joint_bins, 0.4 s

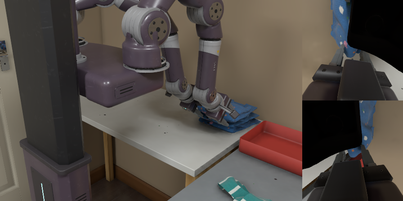R joints 12 33 84 66 -11 -52 -91, 458 -238 79, 76 0 -65, 65 0 76, 50. L joints -53 63 34 71 61 -44 -103, 461 -118 80, 76 -1 -65, -65 1 -76, 50. Torso joints 846. Base. Camera -576 -813 624, 67 63 -38, 69 -73 0

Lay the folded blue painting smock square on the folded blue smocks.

132 104 138 152 126 119 125 136 118 110 136 146 132 123 136 136 128 128 128 128
